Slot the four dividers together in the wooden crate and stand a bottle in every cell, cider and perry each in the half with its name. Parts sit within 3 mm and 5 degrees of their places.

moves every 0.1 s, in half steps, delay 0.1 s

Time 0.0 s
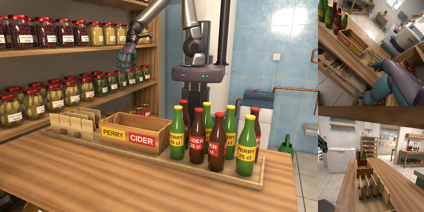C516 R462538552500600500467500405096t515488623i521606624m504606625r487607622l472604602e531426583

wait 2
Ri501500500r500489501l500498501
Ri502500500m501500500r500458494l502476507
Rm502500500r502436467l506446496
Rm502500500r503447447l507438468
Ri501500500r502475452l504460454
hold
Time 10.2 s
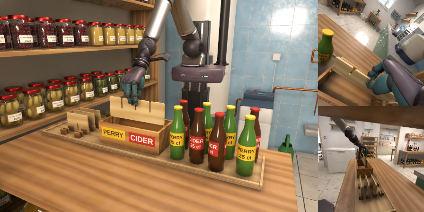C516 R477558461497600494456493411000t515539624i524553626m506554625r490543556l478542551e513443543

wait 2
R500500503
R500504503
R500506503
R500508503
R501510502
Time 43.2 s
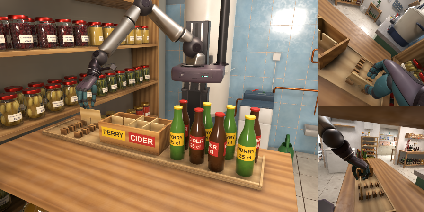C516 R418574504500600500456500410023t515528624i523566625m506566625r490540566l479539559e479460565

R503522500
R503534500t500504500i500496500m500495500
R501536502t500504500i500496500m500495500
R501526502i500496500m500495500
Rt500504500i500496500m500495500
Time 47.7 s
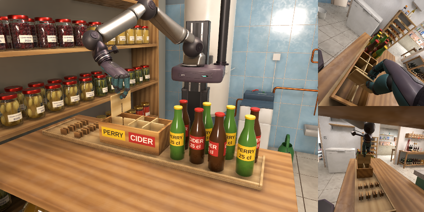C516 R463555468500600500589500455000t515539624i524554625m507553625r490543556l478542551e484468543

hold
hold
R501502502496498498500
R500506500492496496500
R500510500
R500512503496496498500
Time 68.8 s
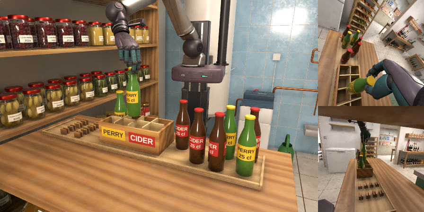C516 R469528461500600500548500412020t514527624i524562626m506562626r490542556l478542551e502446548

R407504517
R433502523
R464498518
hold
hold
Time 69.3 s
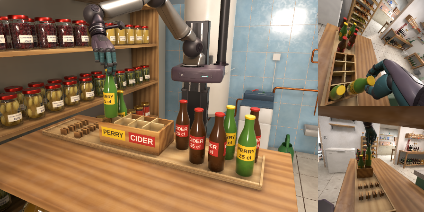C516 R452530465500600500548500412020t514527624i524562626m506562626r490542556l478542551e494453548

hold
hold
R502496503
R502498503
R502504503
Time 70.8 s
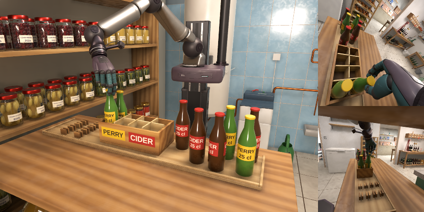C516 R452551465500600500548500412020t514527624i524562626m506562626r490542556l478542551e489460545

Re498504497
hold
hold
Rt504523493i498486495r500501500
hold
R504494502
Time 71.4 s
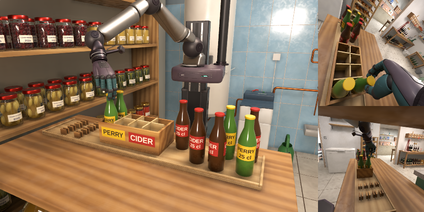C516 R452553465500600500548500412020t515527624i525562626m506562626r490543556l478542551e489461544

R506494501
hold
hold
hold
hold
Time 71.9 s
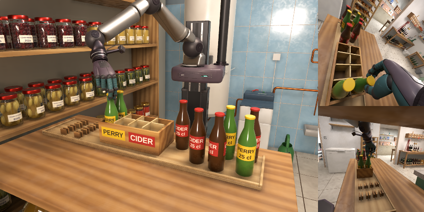C516 R452553464500600500548500412020t515527624i525561626m506562626r490543556l478542551e489460544

R502512503t501512497i498493498m500495498
R502524503t501500500i500499500m500499500
R502516503t500498500i500502500m500502500
R502500503500500500500t500496500i500505500m500505500
R501488502t500491499i501514499m500512499r500499502l500499501
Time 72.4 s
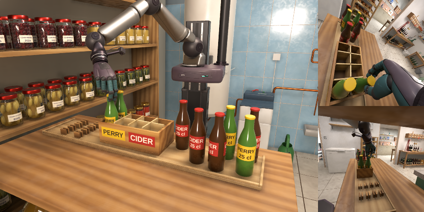C516 R452555465500600500548500412023t515525625i525563626m506563626r490543556l478542551e488461544

R501478502t500490499i499513499m500512499r500500504l500500503
R501462502t500496500i499508499m500508500r500498506l500499503
R506444501t500501501r500499503l501498506
R527432493m501500500r500497504
R556432485t500502500i500499500r500498503l500500503
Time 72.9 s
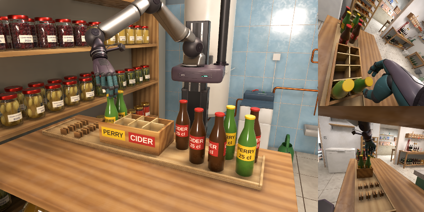C516 R453546464500600500548500412042t515518625i524575625m506575625r490541562l478539557e491457545

R589452474m500499500r500499503l500500502
R611474466r500500502
R623494462
R625500463r500501501l501500501
R624502464
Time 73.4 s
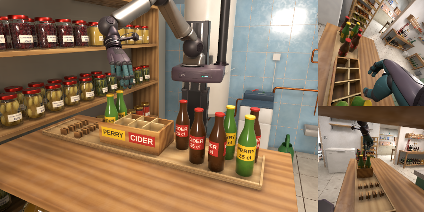C516 R472541458500600500548500412040t515519624i524574625m506574625r490540565l478539559e502448545

R624502464e553476482
R624502464
R623502462
R624502464
R624502464
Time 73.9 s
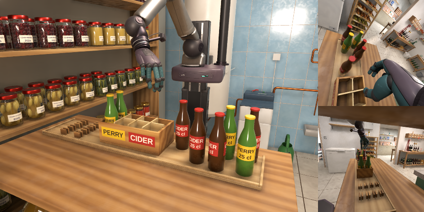C516 R502542448500600500548500412040t515519624i524574625m506574625r490540566l479539560e513444541

R624502464
R623504462
R623502462
R623502462
R624502464
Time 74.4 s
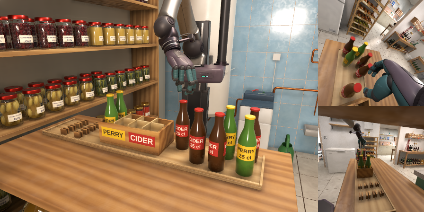C516 R526542440500600500548500412040t515519624i524574625m506574625r490540566l479539560e523443536

R623504462
R621506463
R615512465
R594524473
R563536482500500500500
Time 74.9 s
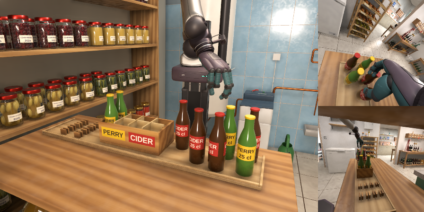C516 R554545431500600500548500412040t515519624i524574625m506574625r490540566l479539560e536445528

R531528492
R512516499
hold
hold
hold
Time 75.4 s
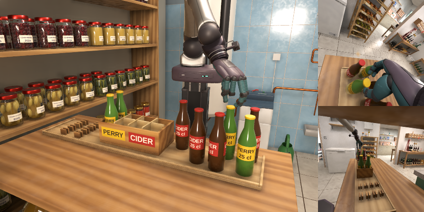C516 R559549430500600500548500412040t515519624i524574625m506574625r490540566l479539560e537447525

hold
hold
R495498503
hold
R495498503
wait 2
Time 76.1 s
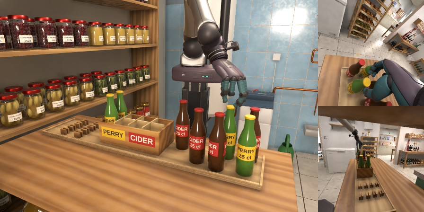C516 R558549430500600500548500412040t515519624i524574625m506574625r490540566l479539560e537447525

R500510503t500505500i500496500m500495500e505506494
R500524503
R500536503i500496500m500495500
R497536502t499504500i500496500m500495500
R497524502t499504500i500496500m500495500
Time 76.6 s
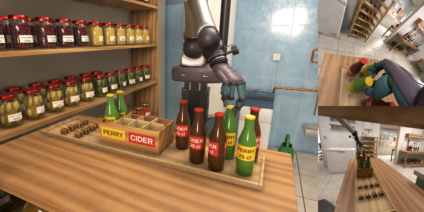C516 R558554430500600500548500412030t515524624i524569625m506569625r490540566l479539560e537450523

R498512504i500496500m500495500
Rt500504500i500496500m500495500
Rt500499500i500496500m500498500
Ri500496500m501500500
Rt500502499i499500500m500499499
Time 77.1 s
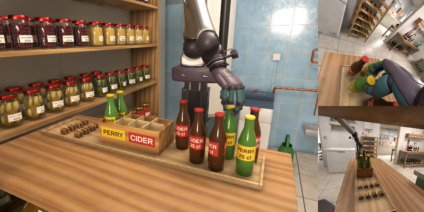C516 R558556430500600500548500412024t515525625i524564625m506564626r490540566l479539560e536450523

Rt501512497i499498499m500495498r500500499l500500499
Rt502520495i499494498m499491497r500500497l500500497
Rt502517496
Ri499492498m500491497r500500497l501500497
Rr500500497l501501498
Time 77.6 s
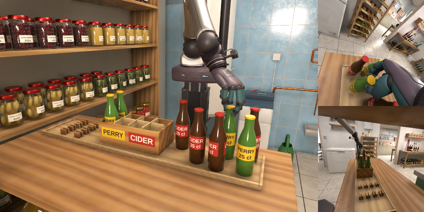C516 R558556430500600500548500412020t515529624i524564625m506564625r490540563l479539557e536450523

Rt501516495m500491496l501501498
R500488500t501517495r500500497l500500498
R500478503m499490496l500500498
R495458511i499492497r500501497l500500498
R487440526t502520494i499490497m500489496l500501498
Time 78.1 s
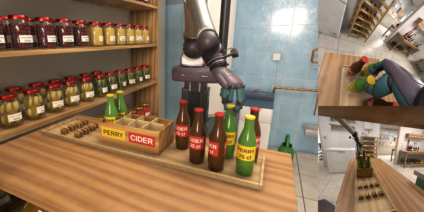C516 R558554430500600500548500412020t515529624i524564625m506564625r490540559l479540553e537449524

R473428548t502522493r500501498l500501498
R460428568i498490497m500489495r500501498
R448434586l500501499
R436440597m499488495r500501499l500501499
R428446602
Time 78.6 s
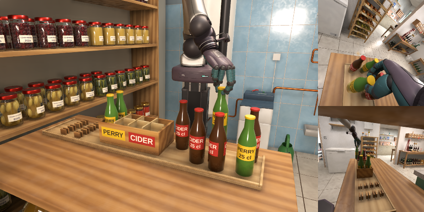C516 R550540444500600500548500412020t515529624i523564625m506563625r490542556l478542551e533438540

R420450601
R412456597
R401462589
R392466579
R383472566
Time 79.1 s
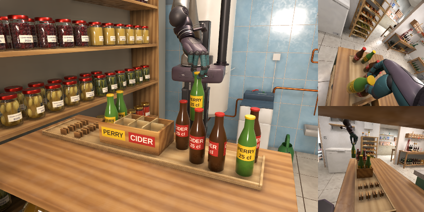C516 R530531464500600500548500412020t515529624i523564625m506563625r490542556l478542551e530430559

R375478552e483498522
R369482536
R365488524
R364494515
R365500510t501521493m500489495r499501500
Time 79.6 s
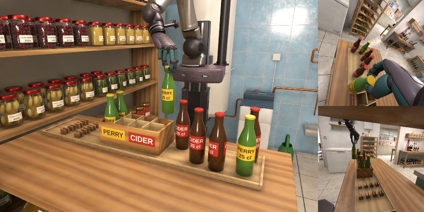C516 R499528472500600500548500412020t515529624i523564625m506563625r490542556l478542551e524431560

R369502505
R379502502
R392502500
R418502499
R442502497
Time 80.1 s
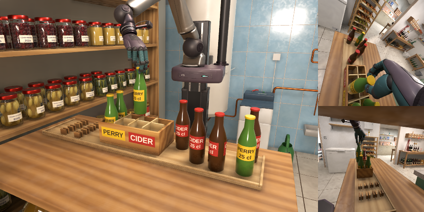C516 R477529472500600500548500412020t515529624i523564625m506563625r490543556l478542551e511438555

R467500499
hold
hold
hold
hold
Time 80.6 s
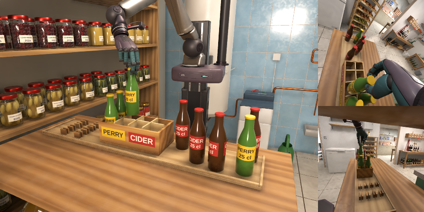C516 R473530472500600500548500412020t515529624i523564625m506563625r490543556l478542551e508440554

Rt500521493
R504496502
R506496501
hold
hold
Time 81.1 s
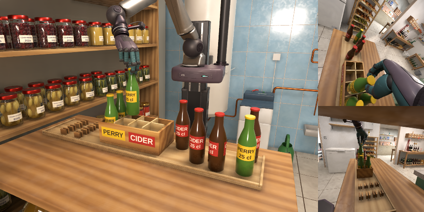C516 R473530472500600500548500412020t514529624i523564625m506563625r490543556l478542551e509439554

hold
hold
R501502504
R500508507498500501500
R500520507
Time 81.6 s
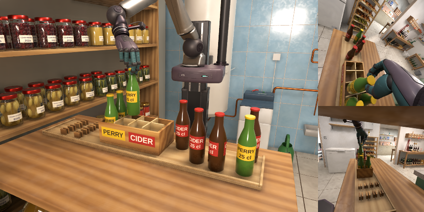C516 R473531472500600500548500412020t514529624i523564625m506563625r490543556l478542551e509440554

R501528504
R501546502
R501560502
R502574503
R502576503
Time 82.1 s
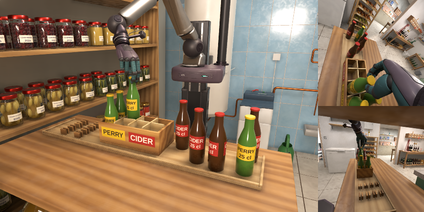C516 R473542472500600500548500412020t514529624i523564625m506563625r490543556l478542551e504443552

R502568503
R501554502
R500530503
R501512502
hold
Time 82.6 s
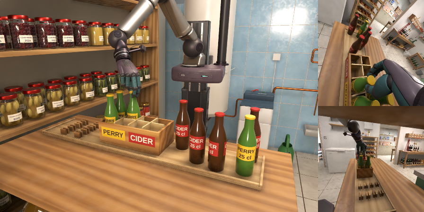C516 R473553472500600500548500412020t514529624i523564625m506563625r490543556l478542551e500447550

hold
hold
R501512502t500511497i500495498m500494497e499506488
R501524502t500499500i500499500m500499500
R501516502t500498500i500502500m500502500
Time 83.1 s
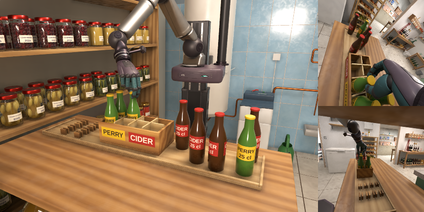C516 R473554472499600499548500412021t514528624i524564625m506564625r490543556l478542551e500448549

R501500504t500496500i499505500m500504500
R501486504t501491500i500510500m500511500r500499502l500499501
R501478504i500510500m500512499r500498504l501498505
R502464503t501495500i500505500m500508500r500499503l500499503
R504444499i500501500m500502500r500499506l501498506
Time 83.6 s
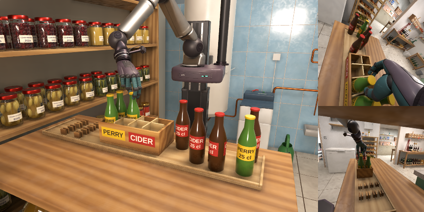C516 R473551472499600500548500412042t515519624i523575625m506576625r490541560l478540554e501447549

R524432483m500498500
R550432467r500499505
R580454446r500500502l500500502
R596476435r500500502
R604494426
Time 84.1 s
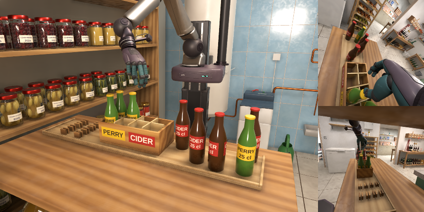C516 R484541464499600500548500412040t515519624i523574625m506574625r490541565l478539559e509442549

R606500425l501500501
R606502425
R607502427
R606502425
R606502425
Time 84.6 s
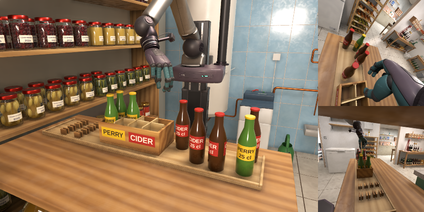C516 R507541447499600500548500412040t515519624i523574625m506574625r490541566l479539560e517443540

R606502425
R607502427e552520446
R607502427
R607502427
R606502425500500500500
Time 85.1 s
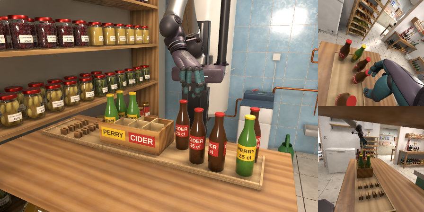C516 R530542430499600500548500412040t515519624i523574625m506574625r490541566l479539560e527447529

R604502426
R604504426
R604504426
R604506426499500498500
R600510430
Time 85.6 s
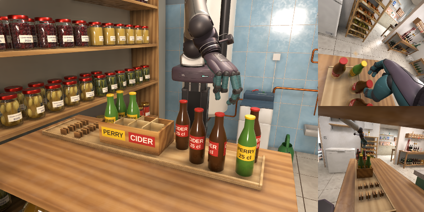C516 R553544413500600501548501412040t515519624i523574625m506574625r490541566l479539560e540456517

R580524446
R555534464
R527530483
hold
hold
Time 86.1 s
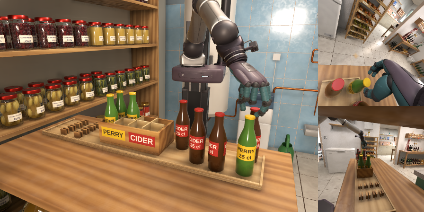C516 R565549405500600501548500412040t515519624i523574625m506574625r490541566l479539560e547465510

hold
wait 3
R495496503
hold
hold
hold
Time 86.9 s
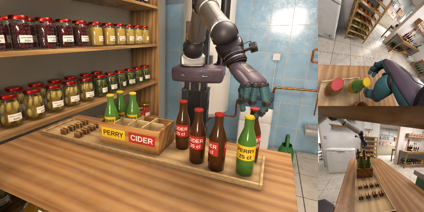C516 R564549405500600500548500412040t515519624i523574625m506574625r490541566l479539560e546465510

hold
R500510503t500505500i500496500m500496500
R498524504
R498536504i500496500m500496500
R498536504t500504500i500496500m500496500
R500524503i500496500m501496500
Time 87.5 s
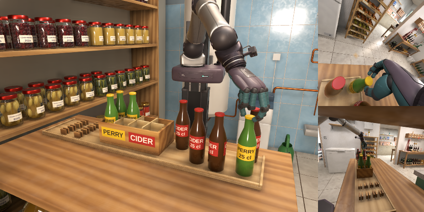C516 R564554405500600500548500412031t515524624i523570625m506570625r490541566l479539560e546467509

R500512503t500504500i500496500m501496500
R500502503t500504500i500496500m500496500
Rt500504500i500496500m500495500
Rt500499500i500496500m500495500
Rt500501500i501500500m500499500
Rt501510497i500497499m500497498r500500499l500500499
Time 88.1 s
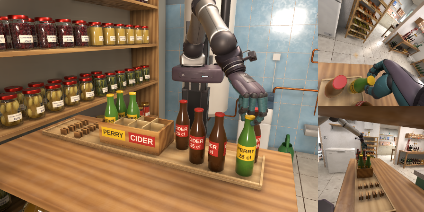C516 R565556405500600500548500412024t515526625i524564625m507564626r490541566l479539560e545467508

Rt502520495i499494498m499494497r500500497l500500497
Rt502524492i498490497m499490496l501500497
Rm499490496r500500497
Ri498489497m500489496r500500497l501501497
R500496503
R500486503t502521493r500500497
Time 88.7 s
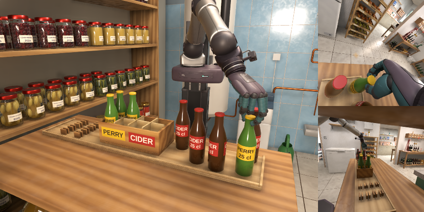C516 R565556405500600500548500412020t515529624i523564625m506564625r490540562l479540556e545467508

R500474503r500501497l500500498
R491454491
R479436478m499488495r500501497l500500498
R459430460
R440436447
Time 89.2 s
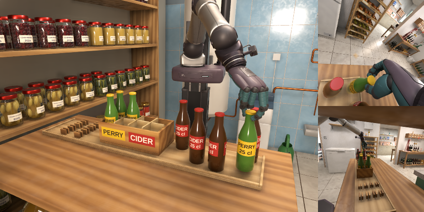C516 R563549402500600500548500412020t515529624i523564625m506564625r490541558l479540553e545467508

R419446445i499489496r500501499l500501499
R405454452
R393458473
R386460495
R381462523
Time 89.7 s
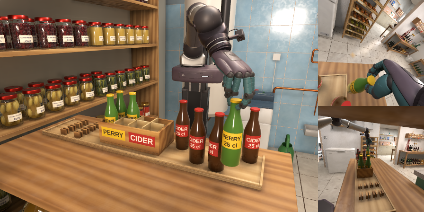C516 R544539392500600500548500412020t515529624i524564625m506564625r490542557l478541551e536480503

R380466545
R384468565e448436541
R388470577e453430551
R392472586
R395476591
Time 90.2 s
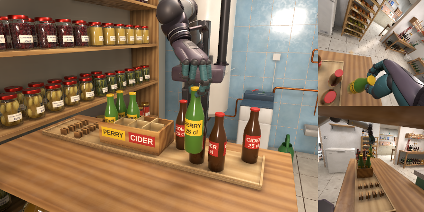C516 R519533403500600500548500412020t515529624i524564625m506564625r490542557l478541551e524467512

R399478596
R402480597
R403484598
R406486599
R407490600
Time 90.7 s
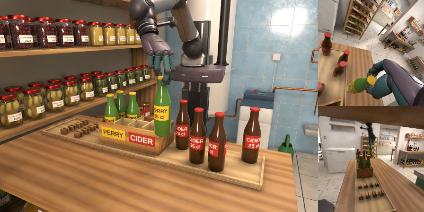C516 R498529423500600500548500412020t515529624i524564625m506564625r490542557l478541551e515455526

R408494602
R406498603
R408500602
R412500597e471486542
R423500589
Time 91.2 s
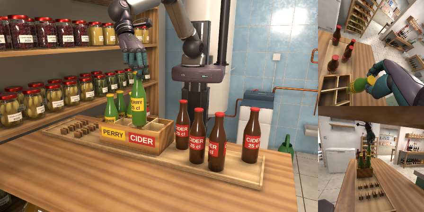C516 R475529447500600500548500412020t515529624i524564625m506564625r490542557l478541551e507449539

R438500571
R454498552
R475498530
R490498514
hold
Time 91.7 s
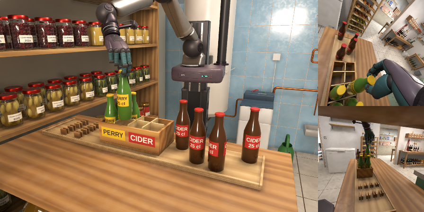C516 R466530458500600500548500412020t515529624i524564625m506564625r490542557l478541551e504448543

R502496503
hold
hold
hold
R503496500
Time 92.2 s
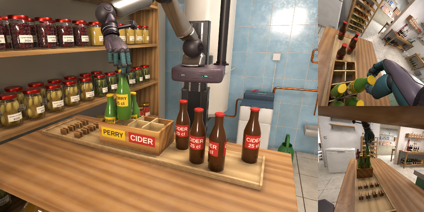C516 R466530458500600500548500412020t515529624i524564625m506564625r490542557l478541551e504448543

hold
R504496502
hold
hold
R501496502
